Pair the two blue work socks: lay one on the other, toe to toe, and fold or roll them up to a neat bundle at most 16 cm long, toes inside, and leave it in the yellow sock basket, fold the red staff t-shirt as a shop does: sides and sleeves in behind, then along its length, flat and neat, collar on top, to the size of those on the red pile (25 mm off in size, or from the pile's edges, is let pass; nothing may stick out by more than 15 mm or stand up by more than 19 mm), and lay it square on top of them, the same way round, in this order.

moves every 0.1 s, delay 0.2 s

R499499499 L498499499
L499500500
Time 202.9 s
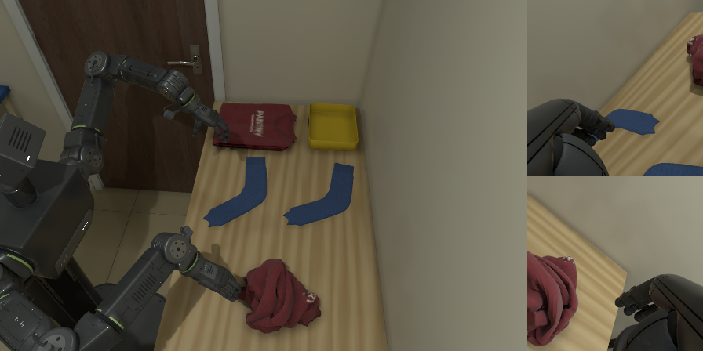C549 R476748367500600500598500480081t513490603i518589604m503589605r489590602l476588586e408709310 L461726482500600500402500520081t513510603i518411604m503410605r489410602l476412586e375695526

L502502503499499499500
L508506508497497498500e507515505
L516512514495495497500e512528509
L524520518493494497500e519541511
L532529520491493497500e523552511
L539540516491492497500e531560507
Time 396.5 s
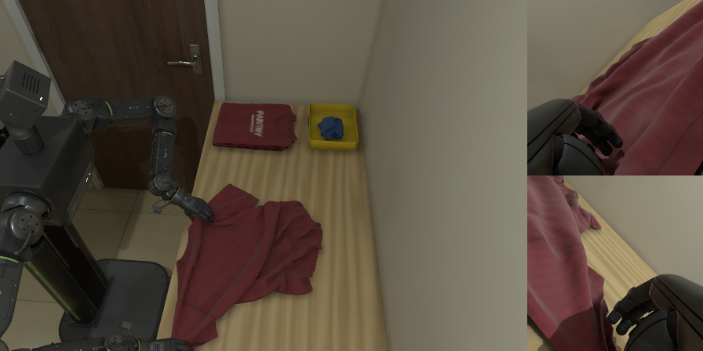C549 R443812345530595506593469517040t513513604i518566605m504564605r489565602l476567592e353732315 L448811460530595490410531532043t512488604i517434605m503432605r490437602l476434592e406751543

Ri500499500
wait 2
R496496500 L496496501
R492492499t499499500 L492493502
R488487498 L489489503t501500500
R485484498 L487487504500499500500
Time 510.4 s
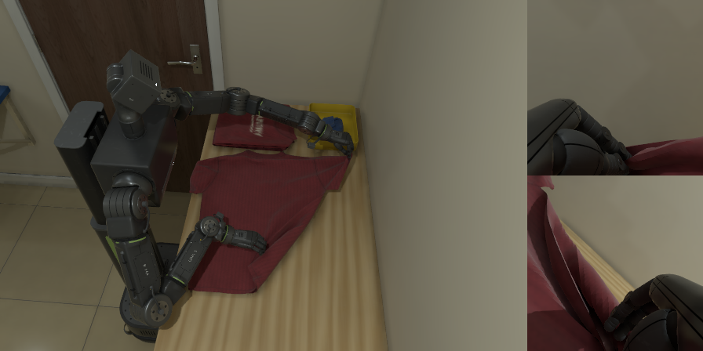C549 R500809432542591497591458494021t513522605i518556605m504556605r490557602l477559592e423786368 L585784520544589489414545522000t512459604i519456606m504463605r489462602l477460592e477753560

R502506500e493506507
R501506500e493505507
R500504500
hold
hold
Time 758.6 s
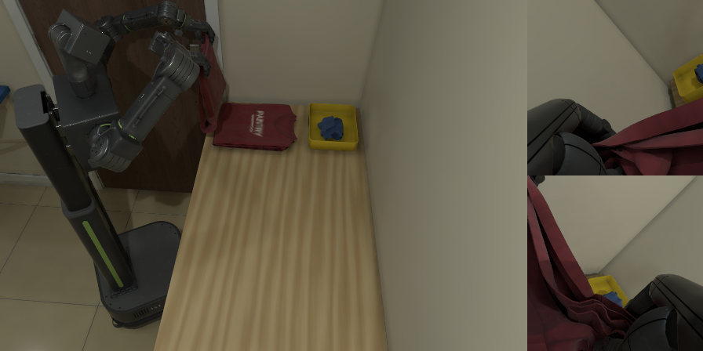C549 R446728571518598507591481536001t516533605i514549606m503545605r490541601l477542592e443670490 L447728622524597509409526467004t511468604i520452605m504451605r488455603l476456592e345718626

hold
hold
hold
hold
hold
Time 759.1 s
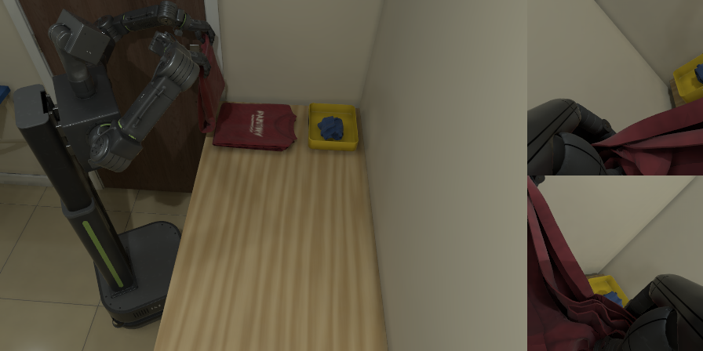C549 R446728571518598507591481536001t516533605i514549606m503545605r490541601l477542592e443670490 L447728622524597509409526467004t511468604i520452605m504451605r488455603l476456592e345718626

hold
R501503498500500501500 L502503498
R503507498 L504507498500500501500
R506511498500500502500 L508511498
R508514498500501502500e509512502 L510513498499501502500
R510515498e512516502 L511515498
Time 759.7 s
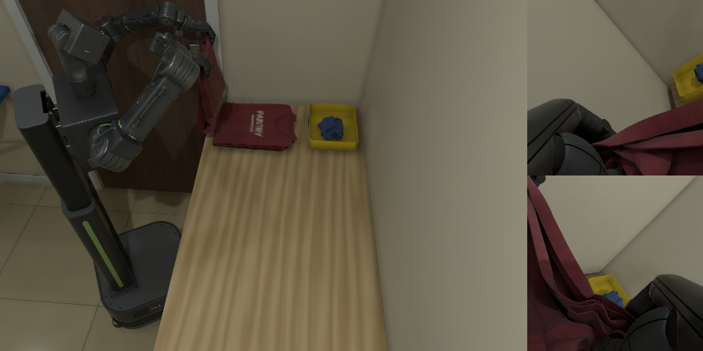C549 R447731571517598506591482536001t516533605i514549606m503545605r490541601l477542592e444671490 L448731622524597509409525467004t511468604i520452605m504451605r488455603l476456592e347719627

R511516497499502502500 L512516497499501502500
R512516497499502502500 L514516497500501502500
R514517497499502502500 L516516497500502502500
R517517497499502502500 L519516497
R519517496499503503500e506508500 L521517497500502501500
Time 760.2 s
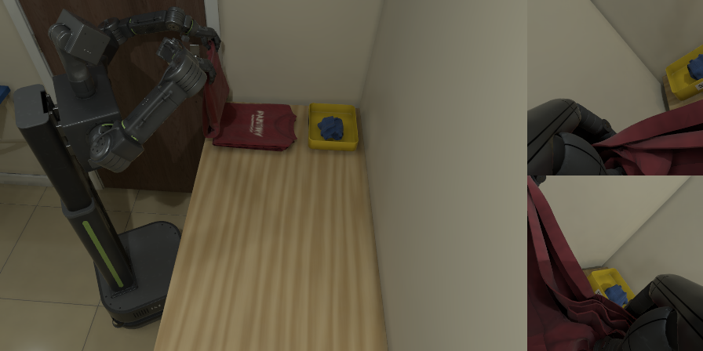C549 R451737571514599505593485535001t516533605i514549606m503545605r490541601l477542592e449677490 L453737622521598507408522469004t511468604i520452605m504451605r488455603l476456592e352721626

R521517496499503503500e505507500 L523517497500502501500
R521517497500503503500e506510500 L523517497500502502500
R522517497500503503500e511517499 L523517496e523505496
R523517496499504502500e512520499 L523517496500501502500
R523517496499504502500e511519499 L524517496500502502500
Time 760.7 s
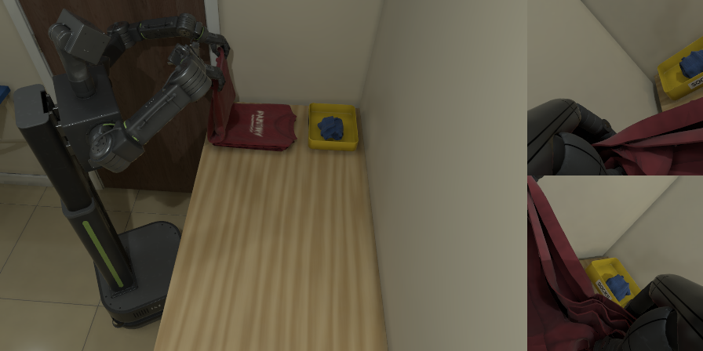C549 R460745570510599503594489531001t516533605i514549606m503545605r490541601l477542592e452681490 L462745621518598506406519472004t511468604i520452605m504451605r488455603l476456592e361724625

R523517496499504502500e509518500 L524517496499502502500
R523517497500504503500e507515500 L524516497
R524517497500504503500 L524516497500501501500
R524517496500504503500 L524517497500501501500
R523518496499504503500 L524518496500501502500
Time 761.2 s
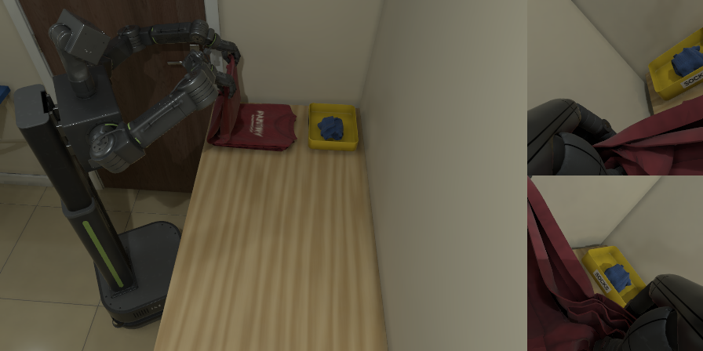C549 R470752569506600502596494526002t516533605i514549606m503545605r490541601l477542592e456688490 L473752620515599504405516473004t511468604i520452605m504451605r488455603l476456592e371727623

R523519496499504502500 L523519496500501502500
R523520496500504502500 L523519496
R523521496500505503500 L523520497500501501500
R523522496500505503500 L523521497
R522521496500505503500 L523521497500501501500
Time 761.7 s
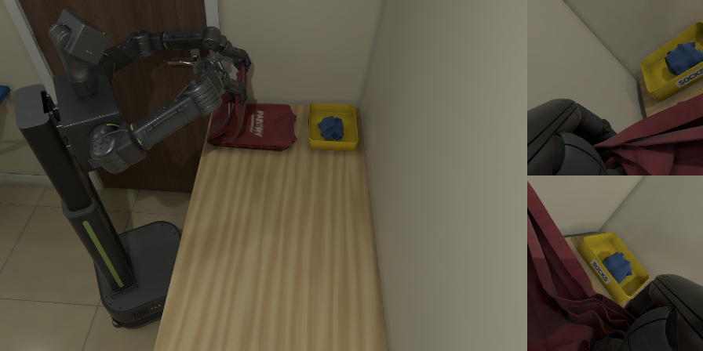C549 R480761568502600500598498520002t516533605i514549606m503545605r490541601l477542592e458695490 L483761619513599503404513475004t511468604i520452605m504451605r488455603l476456592e381730618

R521520497500505502500 L521521497
R518518497500504502500 L519518497500500501500
R515516497500504502500 L515515497
R509510497 L510508497
R504505498 L504503498501500500500
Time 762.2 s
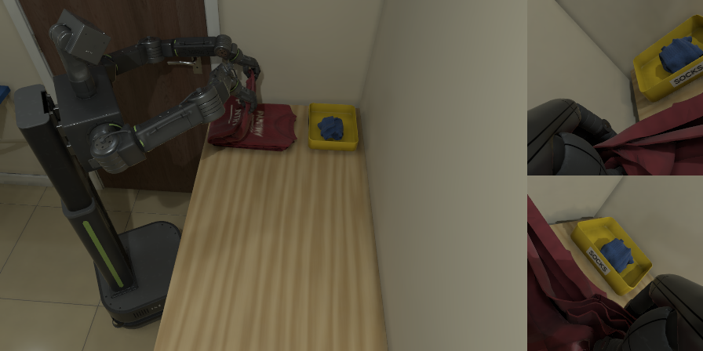C549 R490770568497600500599503513002t516533605i514549606m503545605r490541601l477542592e459703491 L493771619510599502404511476004t511469604i520452605m504451605r488455603l476456592e391733612

hold
L499499499
hold
hold
hold
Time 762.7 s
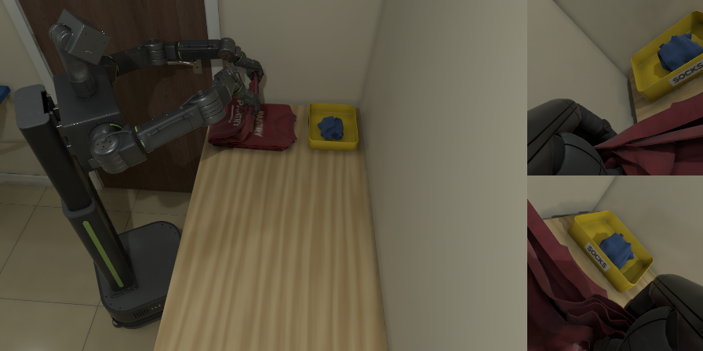C549 R491772568497600500599503512002t516533605i514549606m503545605r490541601l477542592e459704492 L494772619510599503403511476004t511469604i520452605m504451605r488455603l476456592e392733611

hold
R500505498500501500500e498502504 L499504498
R500511498500502501500 L500511498
R501518498500504501500 L501519498500501499500
R502523498500505502500 L501523498
R502525498500505502500e500528507 L501525498
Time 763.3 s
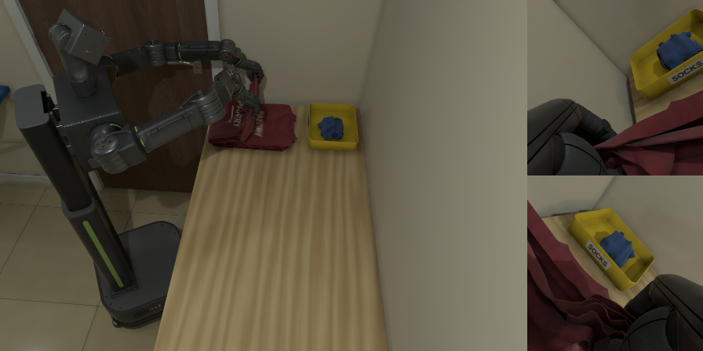C549 R491775568496600500599504510002t516533605i514549606m503545605r490541601l477542592e459706493 L495775619511599503403511476004t511469604i520452605m504451605r488455603l476456592e392735611

R502525498500505502500e500531505 L501525499500501499500
R501523498500505501500e500533503 L501523499e503509494
R501520498500504501500e499529503 L501519499e504506494
R500513498e499521501 L500512498
R499506498500502500500e498510502
